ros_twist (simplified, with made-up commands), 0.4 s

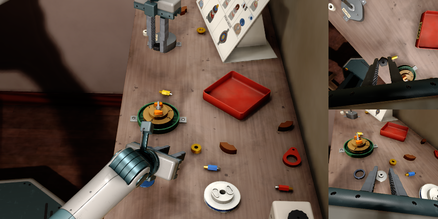R 635 -257 33, 46 68 -57, 83 -56 0, 34. L 627 86 141, 0 0 -100, 80 -60 0, 28. Base. Camera 513 -1127 951, 8 75 -66, 99 -11 0

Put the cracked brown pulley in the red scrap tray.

right_twist: {linear: {x: -0.016, y: 0.103, z: 0.127}, angular: {x: 0.00, y: 0.00, z: 0.27}}
right_gripper: {position: 0.072}
left_twist: {linear: {x: 0.000, y: 0.000, z: 0.000}, angular: {x: 0.00, y: 0.00, z: 0.00}}
left_gripper: {position: 0.000}
cmd_vel: {linear: {x: 0.000, y: 0.000}, angular: {z: 0.000}}
